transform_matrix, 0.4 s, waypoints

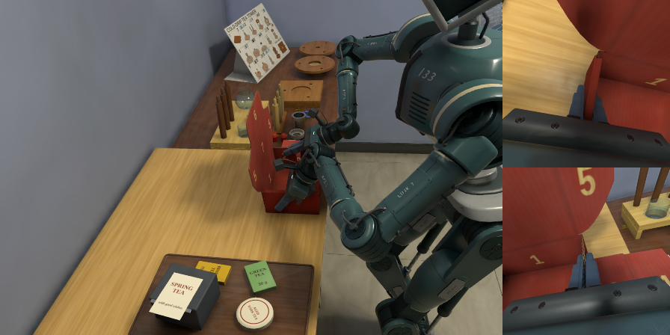R 443 -217 60, 90 -8 -44, -9 -100 0, 2. L 467 12 30, 56 -7 -83, -11 -99 1, 9. Base. Camera 404 1023 878, 11 -81 -57, -99 -6 -10
right matrix: 0.436 -0.091 0.895 0.443 -0.043 -0.996 -0.080 -0.217 0.899 -0.004 -0.438 0.060; gripper: 0.002
left matrix: 0.820 -0.110 0.561 0.467 -0.088 -0.994 -0.067 0.012 0.565 0.006 -0.825 0.030; gripper: 0.009
base: 0.000 0.000 0.000

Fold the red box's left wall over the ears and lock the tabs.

right matrix: 0.444 -0.086 0.892 0.444 -0.034 -0.996 -0.079 -0.218 0.895 0.004 -0.445 0.050; gripper: 0.004
left matrix: 0.799 -0.120 0.590 0.469 -0.089 -0.993 -0.082 0.012 0.595 0.013 -0.803 0.004; gripper: 0.007
